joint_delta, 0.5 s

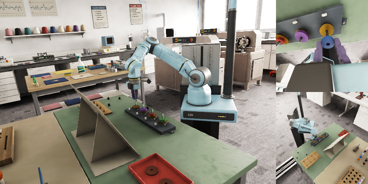R joints -67 -59 -96 120 -88 84 16, 268 -366 110, 0 0 -100, -64 -77 0, 29. Torso joints 524. Base. Camera 1317 25 481, -90 -32 -29, -31 95 -8

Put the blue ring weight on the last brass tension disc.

R498497493502495495505490 B500500500
